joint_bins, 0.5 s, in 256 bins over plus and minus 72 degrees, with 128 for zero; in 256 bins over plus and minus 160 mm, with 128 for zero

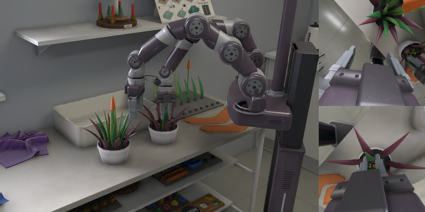R joints -19 30 44 73 23 34 -110, 440 -10 158, -6 21 -98, 94 34 1, 22. L joints 6 38 6 86 0 50 -6, 521 238 284, 0 0 -100, 0 -100 0, 94. Torso joints 795. Base. Camera 143 1649 922, 18 -90 -39, -98 -20 2

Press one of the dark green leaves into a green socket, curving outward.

128 125 128 130 127 129 129 90 128 127 128 129 128 128 128 255 128 128 128 128
